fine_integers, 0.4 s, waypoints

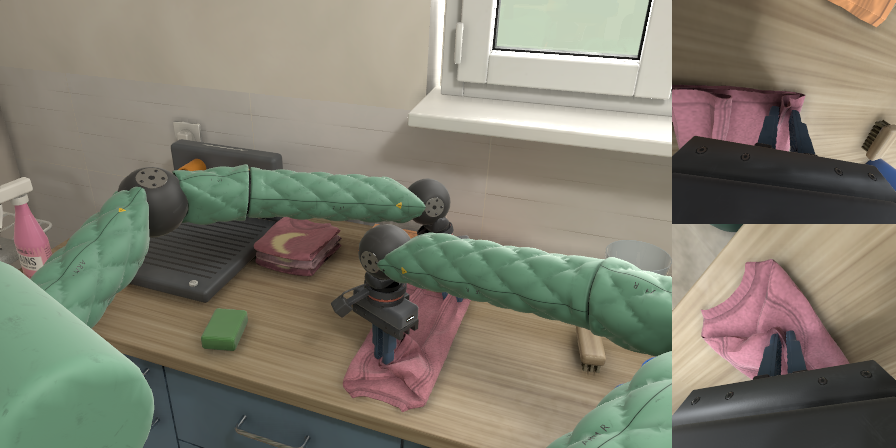R 693 -85 29, 0 0 -100, 40 92 0, 9. L 920 -148 25, 1 -31 -95, 0 -95 31, 16. Camera -114 -372 744, 80 37 -47, 41 -91 -2
69275,-8485,2941,6448,30703,19,924,92014,-14827,2506,28278,-33,86,1605

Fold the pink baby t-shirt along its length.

69433,-8074,2896,6448,30693,2,1423,92009,-14353,2539,28277,-33,94,1604
